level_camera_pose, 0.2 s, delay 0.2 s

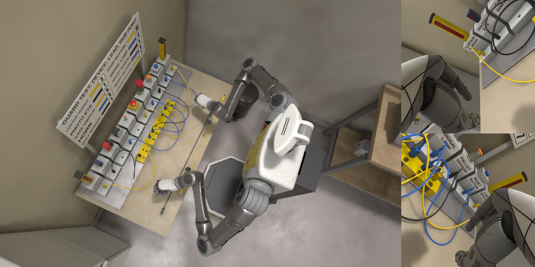R 150 1417 702, 11 91 41, -83 -14 54, 22, tips 14 24 134, 16 78 135, 7 47 80, -11 43 71. L -79 1418 144, -28 87 -40, 96 24 -13, 13, tips 15 -30 135, 16 -71 135, 7 -47 80, -11 -44 71. Base. Camera 1580, 10 94 33, 99 -10 0
R537854426511591541417486554022t500500500i500500500m500500500r500500500 L480854286472587460596524487013t500500500i500500500m500500500r500500500 B500500500

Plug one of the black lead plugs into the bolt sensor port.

R546859422519584551413490548022 L482858276472582450595517475013
